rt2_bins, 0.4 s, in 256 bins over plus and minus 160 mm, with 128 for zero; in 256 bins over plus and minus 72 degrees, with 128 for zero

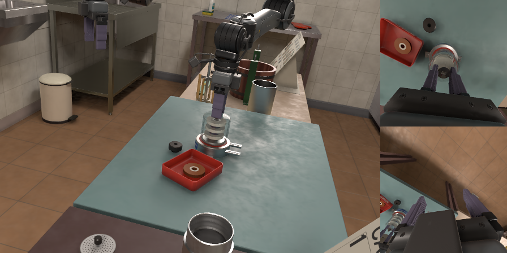R 370 -212 240, 0 0 -100, -50 -87 0, 94. L 354 221 124, 0 0 -100, -98 -18 0, 29. Camera 1213 515 492, -83 -36 -43, -45 89 12

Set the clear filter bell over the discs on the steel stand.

0 128 128 128 128 128 128 0 128 128 125 128 128 128 136
